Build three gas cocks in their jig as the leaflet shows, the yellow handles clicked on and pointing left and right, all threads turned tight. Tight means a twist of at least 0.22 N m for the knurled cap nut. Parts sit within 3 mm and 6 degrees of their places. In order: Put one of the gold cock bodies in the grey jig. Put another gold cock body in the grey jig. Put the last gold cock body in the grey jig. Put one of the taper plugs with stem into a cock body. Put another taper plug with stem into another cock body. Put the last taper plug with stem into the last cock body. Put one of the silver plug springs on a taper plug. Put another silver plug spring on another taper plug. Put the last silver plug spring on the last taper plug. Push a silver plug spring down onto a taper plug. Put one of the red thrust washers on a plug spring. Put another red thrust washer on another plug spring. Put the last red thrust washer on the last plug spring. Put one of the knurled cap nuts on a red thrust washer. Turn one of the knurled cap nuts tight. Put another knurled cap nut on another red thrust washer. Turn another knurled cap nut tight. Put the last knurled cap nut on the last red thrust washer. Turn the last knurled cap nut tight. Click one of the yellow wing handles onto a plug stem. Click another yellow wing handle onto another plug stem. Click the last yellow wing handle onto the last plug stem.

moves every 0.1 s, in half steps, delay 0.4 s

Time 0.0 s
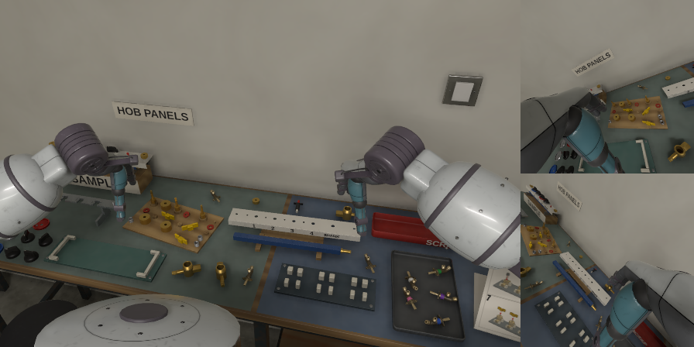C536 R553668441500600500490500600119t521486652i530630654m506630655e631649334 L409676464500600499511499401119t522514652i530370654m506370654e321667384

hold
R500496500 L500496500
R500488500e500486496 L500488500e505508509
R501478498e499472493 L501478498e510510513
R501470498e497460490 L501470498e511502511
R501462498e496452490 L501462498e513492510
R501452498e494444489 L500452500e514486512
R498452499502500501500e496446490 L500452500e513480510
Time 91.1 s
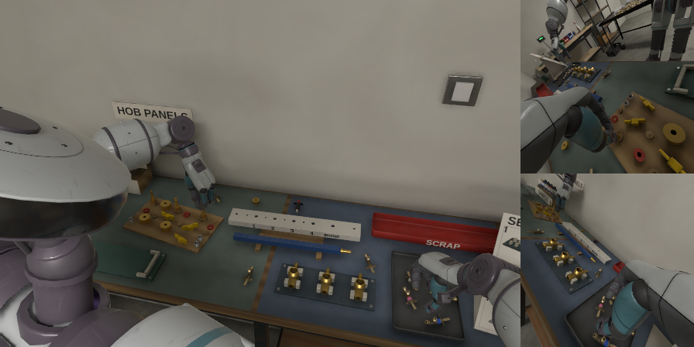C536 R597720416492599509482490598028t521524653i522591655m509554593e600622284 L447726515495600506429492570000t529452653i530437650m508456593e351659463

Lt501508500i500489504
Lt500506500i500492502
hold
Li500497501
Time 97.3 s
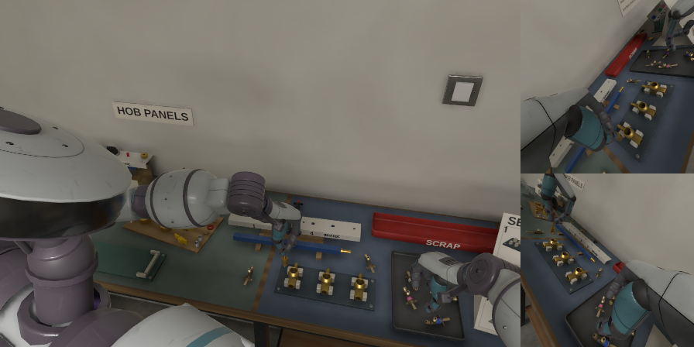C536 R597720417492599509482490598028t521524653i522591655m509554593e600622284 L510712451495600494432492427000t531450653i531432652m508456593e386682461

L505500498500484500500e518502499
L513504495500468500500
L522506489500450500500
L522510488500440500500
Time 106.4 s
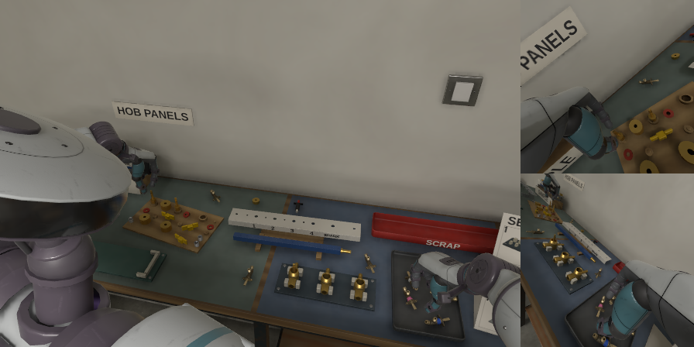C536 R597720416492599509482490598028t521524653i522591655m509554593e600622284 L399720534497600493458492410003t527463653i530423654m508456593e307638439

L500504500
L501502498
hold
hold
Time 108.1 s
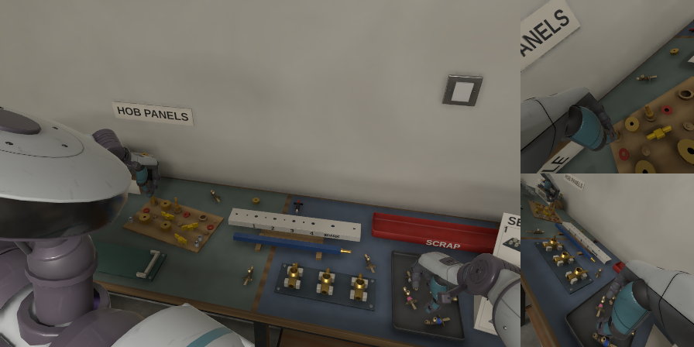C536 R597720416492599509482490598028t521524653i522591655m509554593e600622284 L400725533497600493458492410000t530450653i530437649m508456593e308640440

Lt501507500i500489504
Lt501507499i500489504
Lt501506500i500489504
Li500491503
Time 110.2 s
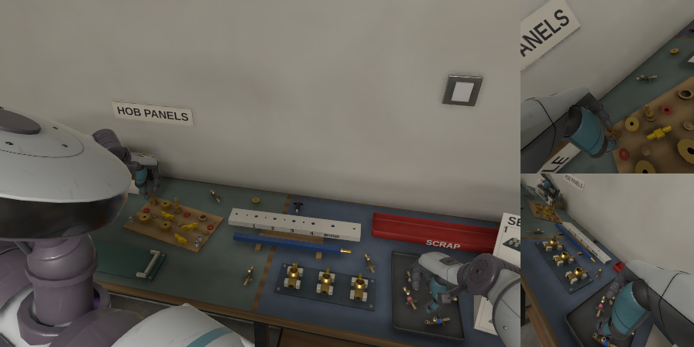C536 R597720416492599509482490598028t521524653i522591655m509554593e600622284 L400725533497600493458492410004t529463654i530423654m508456593e308640440

L499500502
hold
hold
Lt500490499i501505500
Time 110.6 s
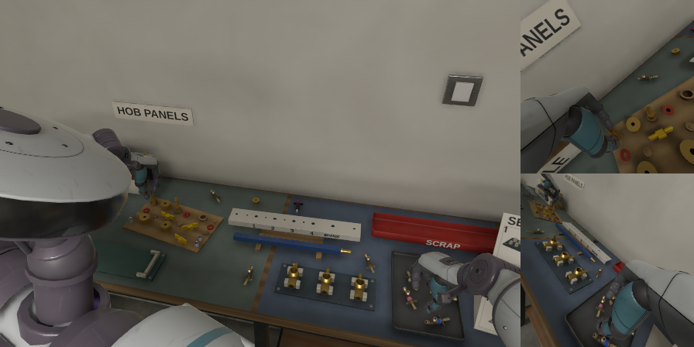C536 R597720416492599509482490598028t521524653i522591655m509554593e600622284 L400725534497600493458492410004t529463654i530423654m508456593e308641440

Lt500489499i501511497
Lt500488499
Lt500492499i499511496
Lt501491498i499511496
Lt501487496i499510496
Lt502485495
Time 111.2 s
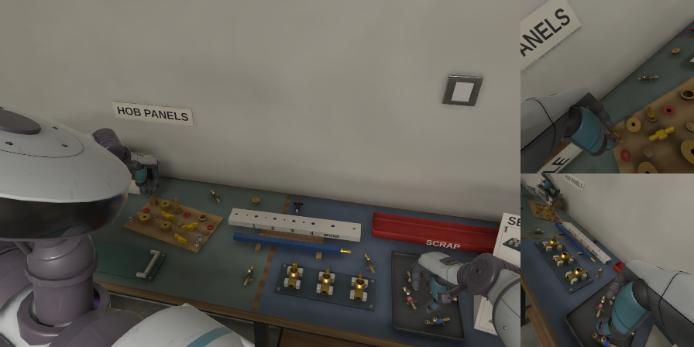C536 R597720416492599509482490598028t521524653i522591655m509554593e600622284 L400725535497600493458492410000t529456654i530427654m508456593e308641440

Lt503483494
Lt503482493
Lt503481493
hold
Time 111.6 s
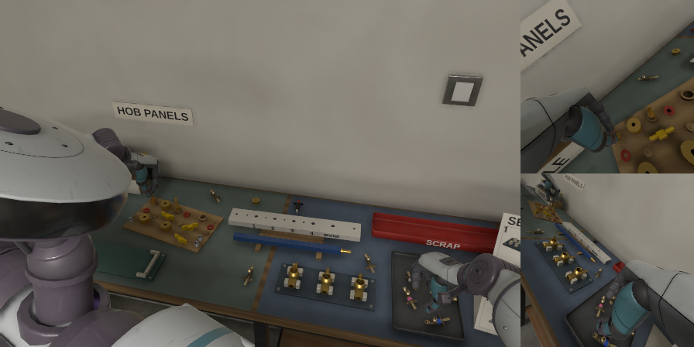C536 R597720416492599509482490598028t521524653i522591655m509554593e600622284 L400725535497600493458492410000t529453654i530433652m508456593e308641440

hold
L500498500
L500490500
L500468500
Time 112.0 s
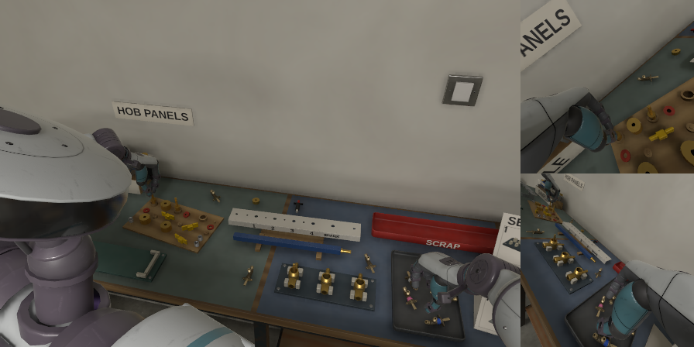C536 R597720416492599509482490598028t521524653i522591655m509554593e600622284 L400725535497600493458493409000t530450653i530431653m508456593e308641440

L503440499
L515414491500502500500
L532404479499504502500
L560428460499506502500
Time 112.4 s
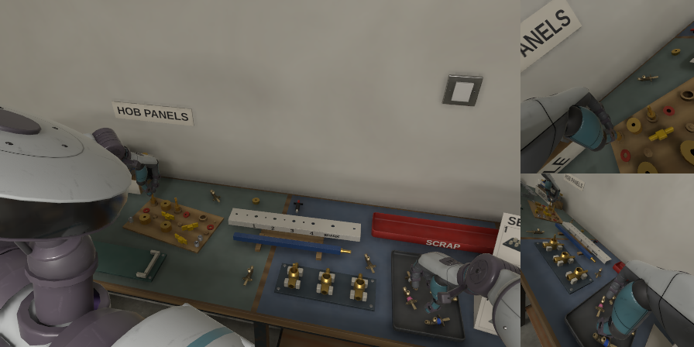C536 R597720416492599509482490598028t521524653i522591655m509554593e600622284 L400724534497600493458492410000t530449653i530429653m508456593e308641440

L584464442500508500500
L599492433500510500500
L603496432500510500500
L603498432498510499500
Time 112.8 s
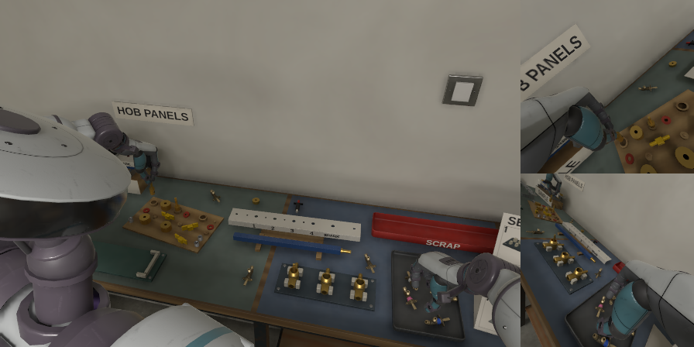C536 R597720416492599509482490598028t521524653i522591655m509554593e600622284 L403709532497600493457492410000t530448652i530429653m508456593e307636439

L602500431498510499500e546544530
L600500431500510500500
L602500431500510500500
L602502430498510499500
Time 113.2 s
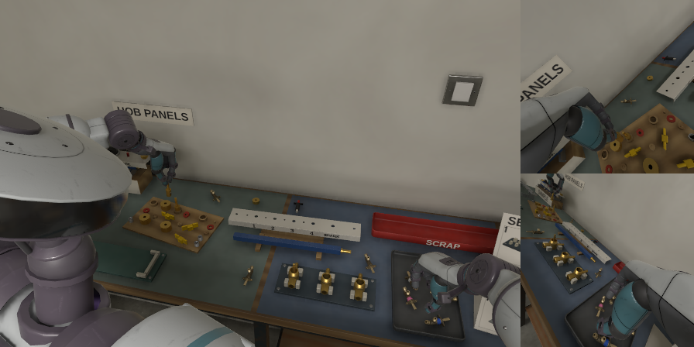C536 R597720416492599509482490598028t521524653i522591655m509554593e600622284 L422704520496600494451493413000t530448652i530429653m508456593e311642443

L602500431498510499500
L600500431500510500500
L600500431500510500500e582546532
L600500431500510500500e587542529
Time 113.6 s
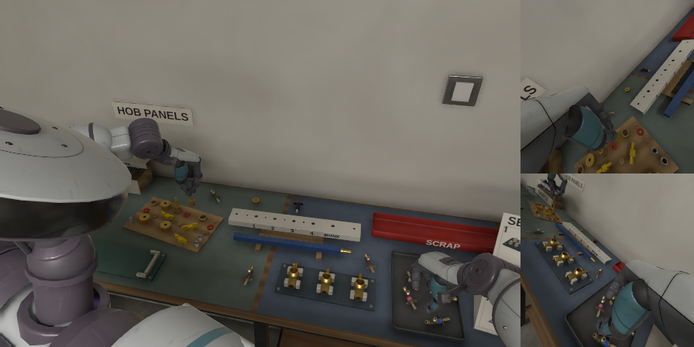C536 R597720416492599509482490598028t521524653i522591655m509554593e600622284 L443704505495600494445492417000t530448652i530429653m508456593e322652449

L602498431500510500500e593542527
L602498430500510500500e599542523
L601502429500510500500e602540520
L600500431500510500500
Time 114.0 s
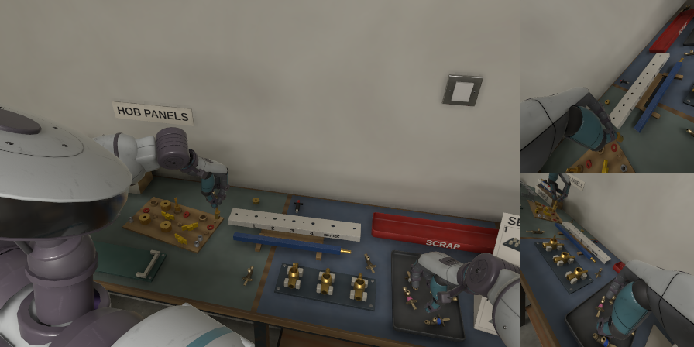C536 R597720417492599509482490598028t521524653i522591655m509554593e600622284 L464705491495600494440492421000t530448652i530429653m508456593e338663455

L600498431500510500500
L600500431500510500500
L600500431500510500500e609524504
L600500431500510500500e608518501
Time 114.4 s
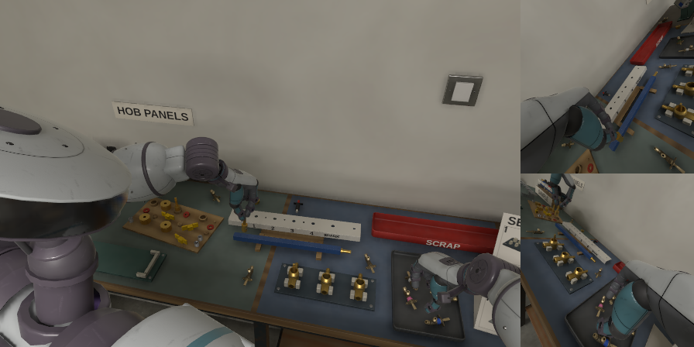C536 R597720416492599509482490598028t521524653i522591655m509554593e600622284 L485705477494600494434492425000t530448652i530429653m508456593e358672461

L600500431501510498500e609516497
L600506431501510498500e608518490
L594512435500510500500e599518485
L572522452500508500500e570516481
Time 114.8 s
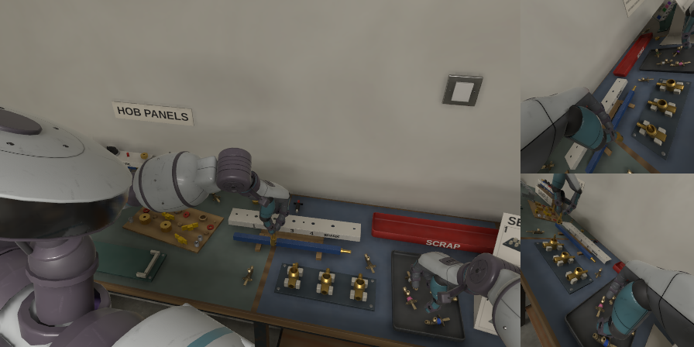C536 R597720416492599509482490598028t521524653i522591655m509554593e600622284 L506705463494600495429492430000t530448652i530429653m508456593e381679463

L543536468e537518483
L517534485499502497500
L503524497
L499510502
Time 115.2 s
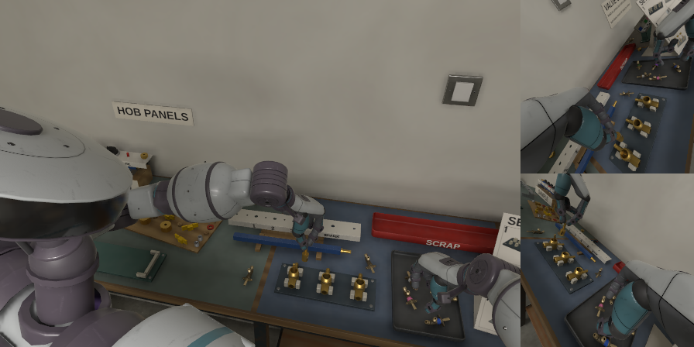C536 R597720416492599509482490598028t521524653i522591655m509554593e600622284 L527706449493600495424492435000t530448652i530429653m508456593e403682461

L500506500
hold
hold
hold
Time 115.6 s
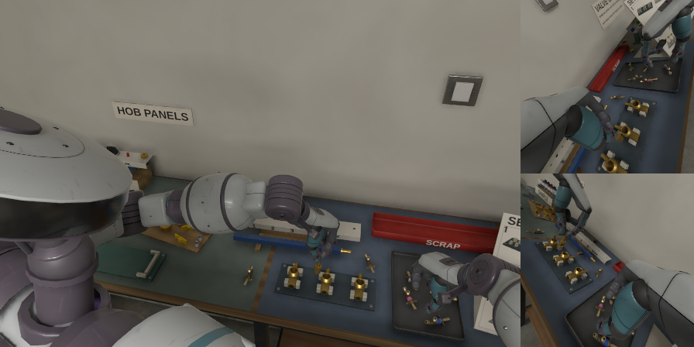C536 R597720416492599509482490598028t521524653i522591655m509554593e600622284 L533712445493600495423492437000t530448652i530429653m508456593e408685458

hold
L503500497503480499500
L509502495503460497500
L518504488506438496500
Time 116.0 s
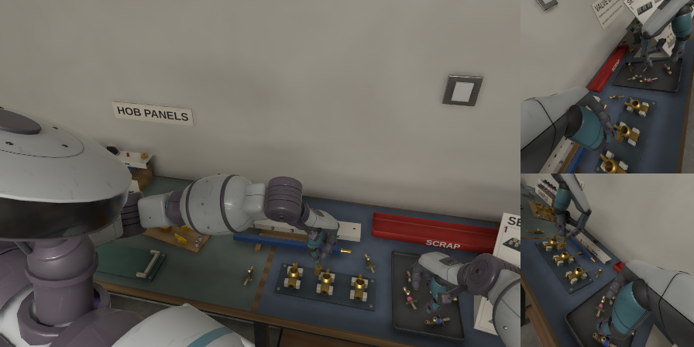C536 R597720416492599509482490598028t521524653i522591655m509554593e600622284 L533713445494600495423492437000t530448652i530429653m508456593e408685458

L522504489509426495500e576528462
L521504487508436497500e573522465
L512506492507454499500e554514474
L506506496504474500500
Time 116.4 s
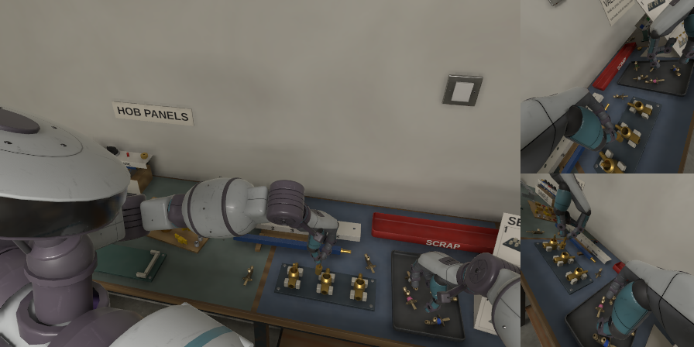C536 R597720417492599509482490598028t521524653i522591655m509554593e600622284 L533713444495600495432493427000t530448652i530429653m508456593e411688456

L502502501502488501500
L500500500
hold
hold
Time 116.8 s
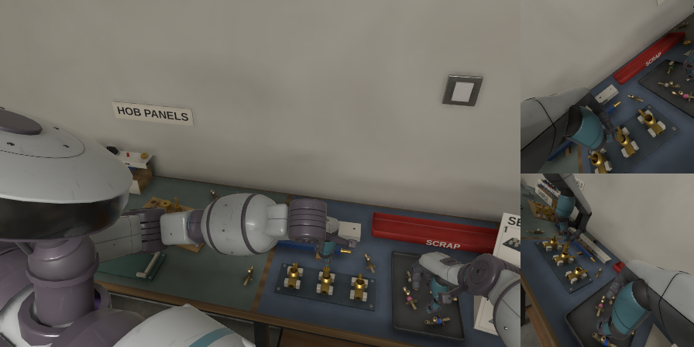C536 R597720416492599509482490598028t521524653i522591655m509554593e600622284 L537714442499600498469498405000t530448652i530429653m508456593e424693450

hold
hold
hold
L500500500
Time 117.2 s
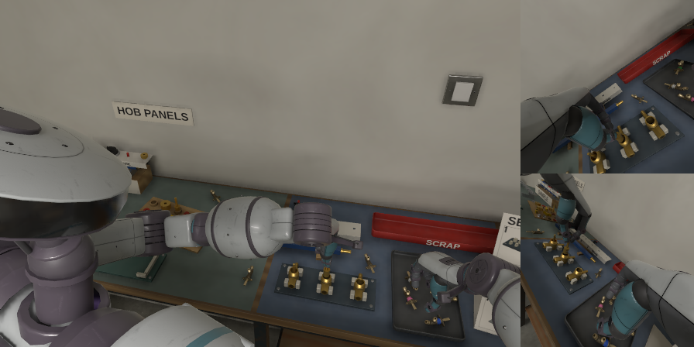C536 R597720417492599509482490598028t521524653i522591655m509554593e600622284 L537715443499600499474499404000t530448652i530429653m508456593e426693449

L502502501
L502506501
L502510501
L500512500
L500510500
L500510500
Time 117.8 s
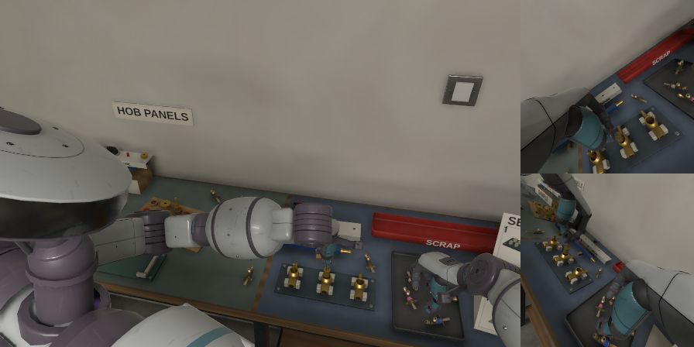C536 R597720416492599509482490598028t521524653i522591655m509554593e600622284 L538715443499600499474499404000t530448652i530429653m508456593e426693449

L500510500
L500512500
L500512500
L500512500
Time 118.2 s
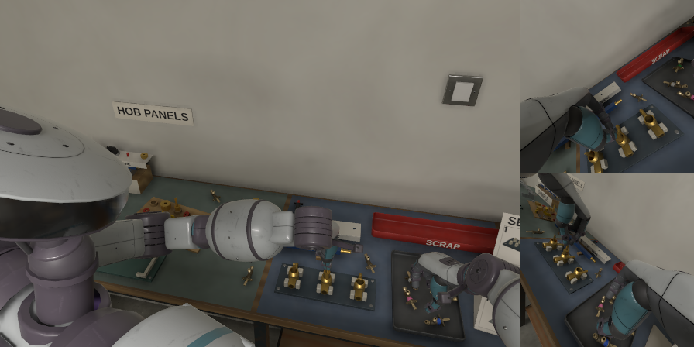C536 R597720416492599509482490598028t521524653i522591655m509554593e600622284 L538717443499600499474499404000t530448652i530429653m508456593e425694448

L500512500
L500512500
L500512500
L500512500
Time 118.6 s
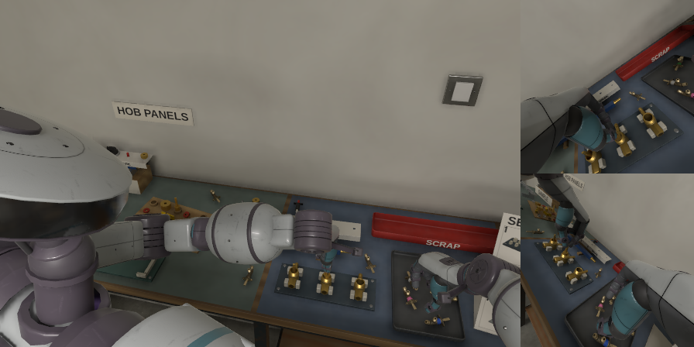C536 R597720416492599509482490598028t521524653i522591655m509554593e600622284 L538720442499600499474499404000t530448652i530429653m508456593e425695447

L500512500
L500512500
L500510500
L500510500
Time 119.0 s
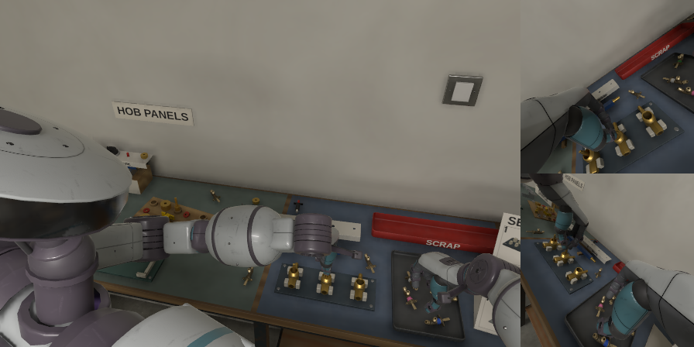C536 R597720416492599509482490598028t521524653i522591655m509554593e600622284 L538723443499600499474499404000t530448652i530429653m508456593e424696447

hold
L500500500
Lt499501500
hold
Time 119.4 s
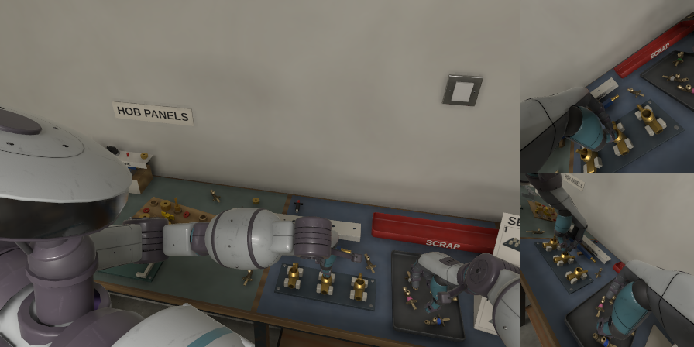C536 R597720416492599509482490598028t521524653i522591655m509554593e600622284 L538725443499600499474499404000t530448652i530429653m508456593e424697446

Lt500502499
Lt501498498
Lt502494497
L500500500t502495498i500497501
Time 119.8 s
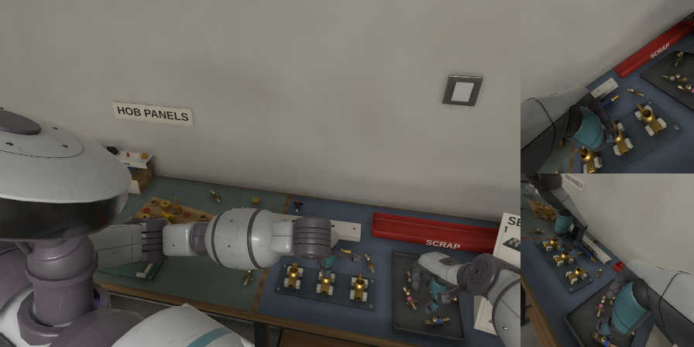C536 R597720416492599509482490598028t521524653i522591655m509554593e600622284 L538725443499600499474499404000t530450653i530430653m508456593e423697446

Lt502509500i500495500
Li499495500
Lt501511501i498495500
Lt499504500i500495500
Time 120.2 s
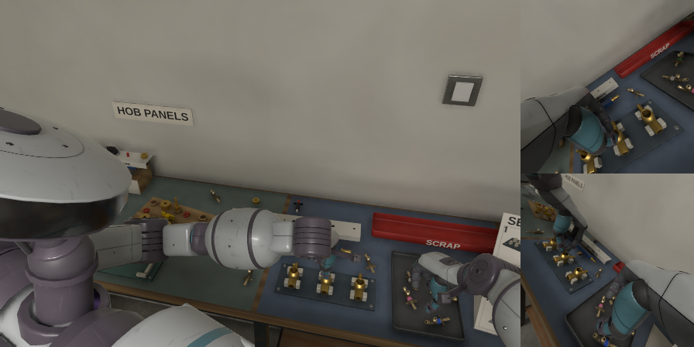C536 R597720416492599509482490598028t521524653i522591655m509554593e600622284 L538725443499600499474499404000t530454653i530434652m508456593e424697446

Lt498499500i501493500
Lt497498500i501495501
Li500498502
Lt498500501i500502501
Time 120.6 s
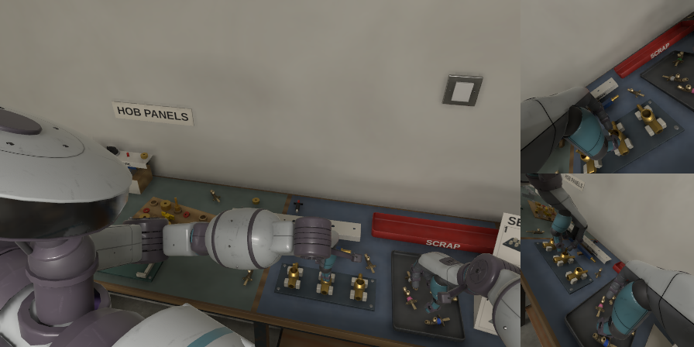C536 R597720416492599509482490598028t521524653i522591655m509554593e600622284 L538725443499600499474499404002t531463653i529427652m508456593e424697446

Lt498500501i500502501
Li500500501
Lt499500500
hold
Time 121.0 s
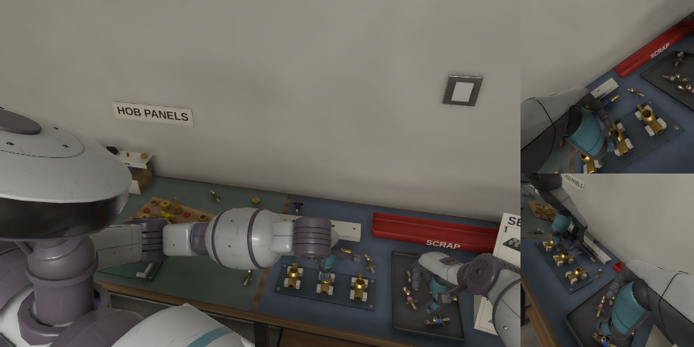C536 R597720416492599509482490598028t521524653i522591655m509554593e600622284 L538725443499600499474499404003t529462653i530422653m508456593e424697446

hold
Lt502501500
hold
hold
Lt501500500
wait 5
L495472502
L485446509500498500500
L457438530500494500500
L425454551497492501500e440482531
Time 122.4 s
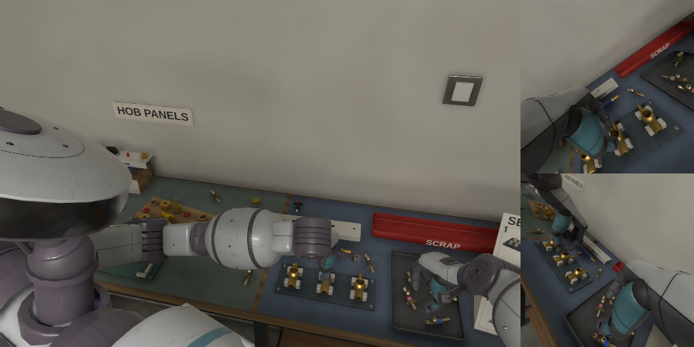C536 R597720416492599509482490598028t521524653i522591655m509554593e600622284 L538725443499600499474499404004t529463654i530423654m508456593e424697446

L403474568497490501500e410486535
L395488576498488499500e397488529
L394502575497488501500e392492521
L396500574497488501500e392488516
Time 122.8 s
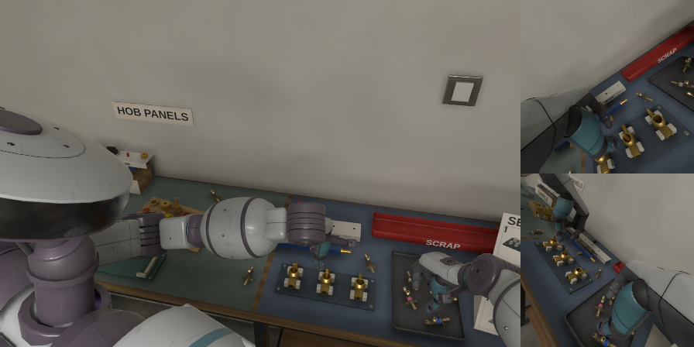C536 R597720416492599509482490598028t521524653i522591655m509554593e600622284 L532715446499600499476499403004t529463654i530423654m508456593e422695448

L396500574499488502500e393486512
L394502573499488502500e392482510
L394502575497488501500e392478505
L394500575497488501500e393474502
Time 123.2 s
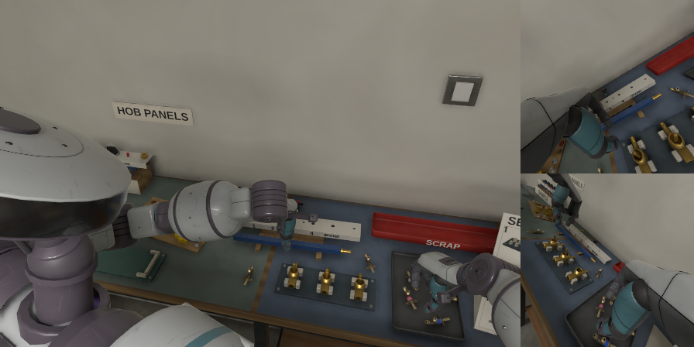C536 R597720417492599509482490598028t521524653i522591655m509554593e600622284 L510712462500600498484498401004t529463654i530423654m508456593e401692454

L394500575497488501500e395470498
L394502573498488499500e397468492
L396498574500488500500e400462491
L394500573499488502500e405460489
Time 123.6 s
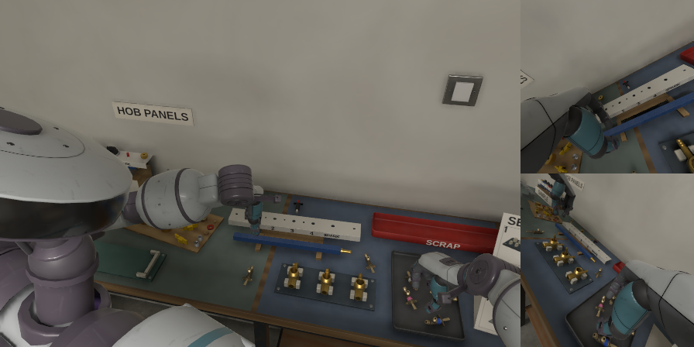C536 R597720416492599509482490598028t521524653i522591655m509554593e600622284 L488712477500600496493496400004t529463654i530423654m508456593e378689456

L394502575497488501500e408458486
L394502575498488499500e412456483
L394500573498488499500e417452481
L394500573498488499500e422450479
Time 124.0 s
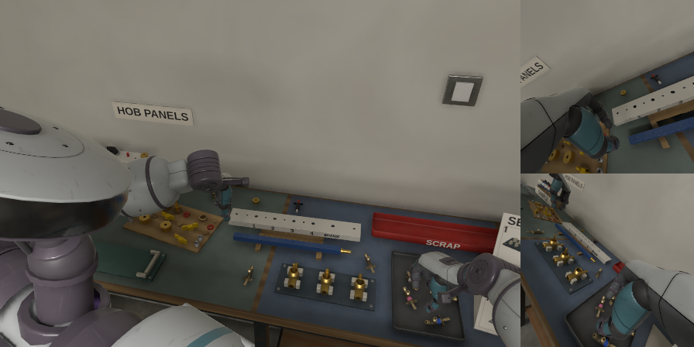C536 R597720416492599509482490598028t521524653i522591655m509554593e600622284 L466712492500600495501495400004t529463654i530423654m508456593e357682455

L396500574500488500500e428450479
L398506570500488500500
L418520557500492500500
L444526542500494500500
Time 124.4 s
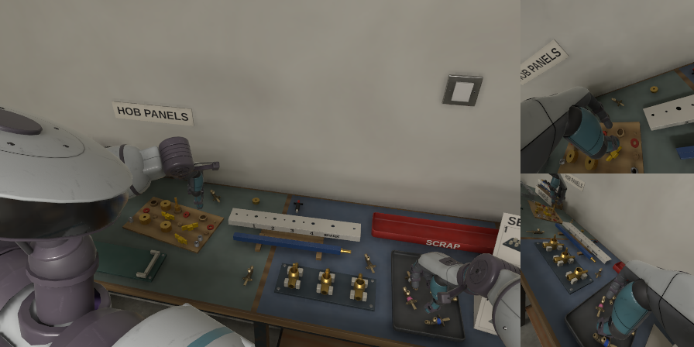C536 R597720416492599509482490598028t521524653i522591655m509554593e600622284 L444712507501600493509493401004t529463654i530423654m508456593e338673451

L473530519
L491520507
hold
L500502500
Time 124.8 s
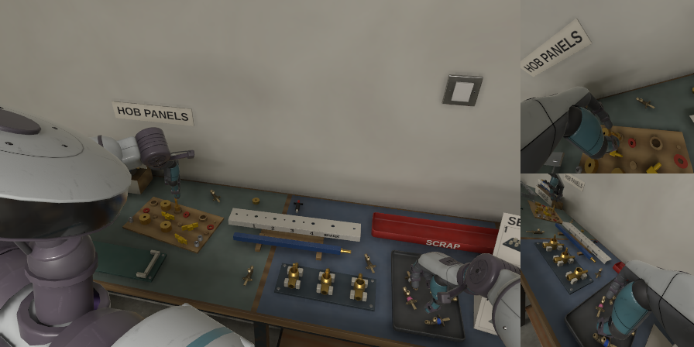C536 R597720416492599509482490598028t521524653i522591655m509554593e600622284 L425715520502600493516492402004t529463654i530423654m508456593e325664447

hold
hold
L502512501
L504526502
